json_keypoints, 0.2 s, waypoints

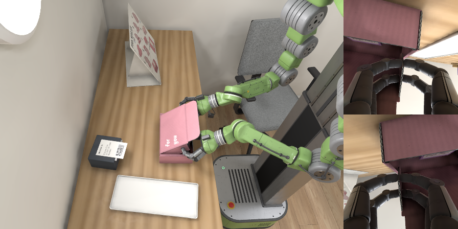R 495 -109 100, 86 -4 -50, 12 99 12, 0, tips 18 -10 130, 18 5 129, -18 8 130, -18 -8 130. L 500 89 98, 86 0 -50, -7 99 -12, 0, tips 18 11 130, 18 -5 128, -18 -8 131, -18 7 131. Base. Camera 619 592 976, -8 -61 -79, -100 6 5
{"right": {"points": [391.0, -103.3, 159.7, 493.5, -118.4, 98.4, 495.9, -98.7, 100.8], "thumb": [18.3, -10.5, 129.7], "index": [18.4, 4.8, 128.8], "middle": [-18.4, 7.5, 130.1], "ring": [-18.4, -7.6, 130.0]}, "left": {"points": [396.4, 88.2, 158.5, 499.4, 98.6, 96.9, 500.9, 78.8, 99.3], "thumb": [18.4, 10.8, 130.0], "index": [18.4, -4.7, 128.3], "middle": [-18.4, -7.9, 131.2], "ring": [-18.4, 7.2, 131.2]}, "base": [0.0, 0.0, 0.000]}

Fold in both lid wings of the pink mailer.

{"right": {"points": [419.0, -110.0, 202.5, 505.0, -122.8, 119.2, 506.0, -102.0, 119.5], "thumb": [18.3, -11.3, 129.4], "index": [18.4, 6.8, 128.8], "middle": [-18.4, 8.0, 129.7], "ring": [-18.4, -8.9, 130.0]}, "left": {"points": [424.4, 93.1, 201.5, 511.0, 102.0, 118.1, 511.0, 80.8, 118.6], "thumb": [18.4, 11.4, 129.6], "index": [18.4, -5.7, 128.2], "middle": [-18.4, -8.2, 130.6], "ring": [-18.4, 8.5, 131.1]}, "base": [-0.2, -0.1, 0.000]}
